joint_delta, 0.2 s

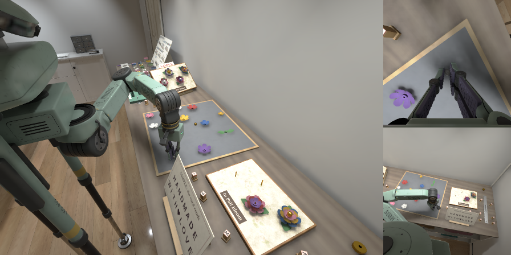R joints -65 101 74 141 70 92 50, 514 -42 890, -1 0 -100, -79 61 0, 12. Torso joints 617. Base. Camera 397 -567 1406, 29 76 -58, 92 -38 -4

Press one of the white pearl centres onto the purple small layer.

R500500500500500500500488 B500500500
